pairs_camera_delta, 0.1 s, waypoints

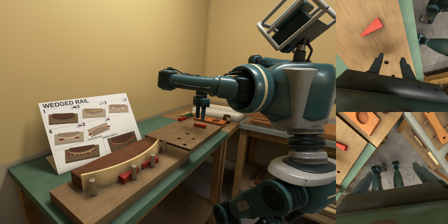R 508 -102 1130, -2 96 26, 94 -7 33, 110. L 190 32 1084, -2 97 26, 36 25 -90, 46. Base. Camera 437, 2 -97 -26

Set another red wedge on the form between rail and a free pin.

R: position x=+0 y=+0 z=+0 rotation rx=-0.1 ry=+0.0 rz=+0.0 | L: position x=+27 y=-10 z=+39 rotation rx=+0.1 ry=+17.9 rz=+4.8 | base forward=+0 left=+0 turn_left=+0.0
